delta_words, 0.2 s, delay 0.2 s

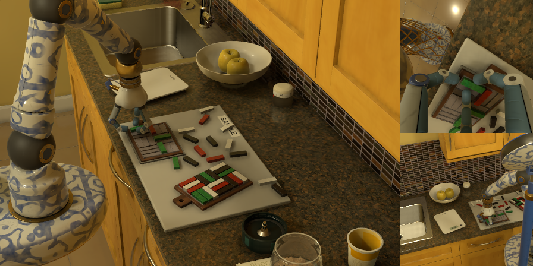R -197 1031 1614, 0 100 0, 94 0 34, 28, tips 0 -22 133, 19 11 132, -19 11 133. Base. Camera 1056, 0 54 84, 100 1 0

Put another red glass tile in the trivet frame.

R right 10 up 13 away 3 ccw 4 close 1t500500500i500500500m500500500 B500500500
